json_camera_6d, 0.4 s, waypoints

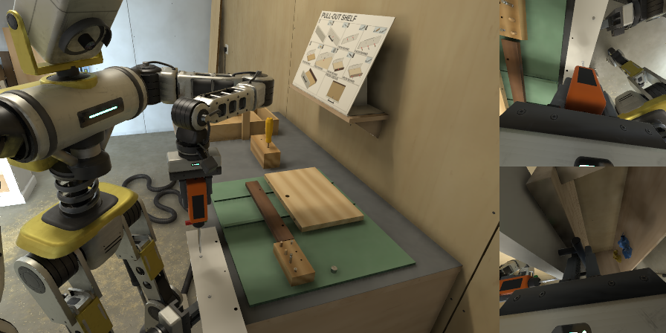R -96 322 744, 68 -33 65, -3 88 47, 11. L -124 78 725, -2 88 48, -95 12 -27, 42. Base. Camera 1431, 2 -88 -48
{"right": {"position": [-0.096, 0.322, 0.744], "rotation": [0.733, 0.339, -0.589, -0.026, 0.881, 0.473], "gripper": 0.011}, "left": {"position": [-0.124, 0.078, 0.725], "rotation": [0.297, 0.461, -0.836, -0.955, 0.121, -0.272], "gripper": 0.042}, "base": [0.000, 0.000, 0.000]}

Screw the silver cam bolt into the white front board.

{"right": {"position": [-0.096, 0.322, 0.743], "rotation": [0.733, 0.341, -0.588, -0.025, 0.878, 0.478], "gripper": 0.000}, "left": {"position": [0.015, 0.058, 0.690], "rotation": [0.297, 0.460, -0.837, -0.955, 0.121, -0.272], "gripper": 0.032}, "base": [0.000, 0.000, 0.000]}
